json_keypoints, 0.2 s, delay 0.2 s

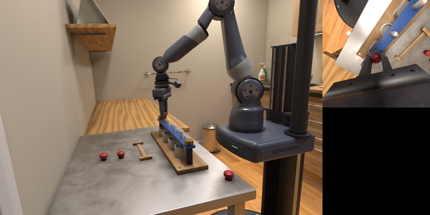R 398 -143 129, -1 0 -100, 60 80 0, 28. Base. Camera 644 725 342, -26 -95 -20, -96 27 -6
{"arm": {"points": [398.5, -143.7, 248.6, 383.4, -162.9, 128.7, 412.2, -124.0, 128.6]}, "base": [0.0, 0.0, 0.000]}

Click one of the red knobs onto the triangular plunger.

{"arm": {"points": [397.9, -143.8, 247.9, 379.5, -167.3, 128.0, 414.9, -119.6, 127.9]}, "base": [-0.1, 0.2, 0.000]}
